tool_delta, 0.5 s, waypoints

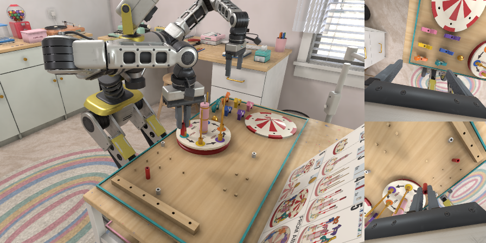R 3 374 641, -1 100 1, -92 -1 -39, 13. L 231 342 1063, 0 100 0, -56 0 -83, 110. Base. Camera 527, 0 50 87, 100 0 0

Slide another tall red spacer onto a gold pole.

R476347423500500480496 L500500500 B500500500
